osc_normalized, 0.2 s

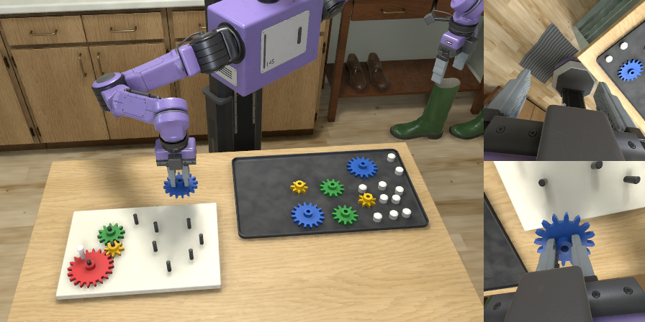R 291 -525 986, 0 1 -100, -62 -79 -1, 22. L 556 211 1125, 0 0 -100, 0 -100 0, 94. Base. Camera 1094 -1007 1912, -55 48 -68, 66 75 -1

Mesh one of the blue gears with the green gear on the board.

[-0.061, -0.285, -0.008, -0.006, -0.006, 0.029, 0.99, 0.000, 0.000, 0.000, 0.000, 0.000, 0.000, -1.00, 0.000, 0.000, 0.000]
